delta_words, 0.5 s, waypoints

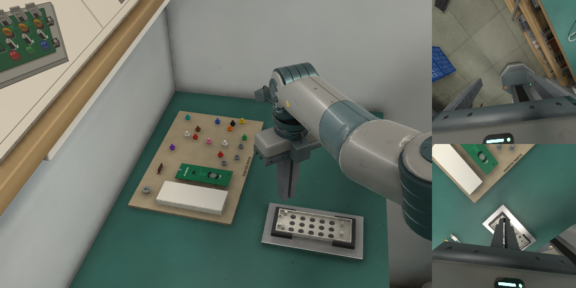R 111 702 656, 0 100 1, 91 0 42, 5. L 592 461 160, 0 100 0, -76 0 65, 128. Base. Camera 785, -3 65 76, 100 5 0

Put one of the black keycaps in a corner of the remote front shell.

R right 20 down 19 near 21 ccw 1 tipright 1 close 4 L left 1 away 1 tipaway 0 B500500500
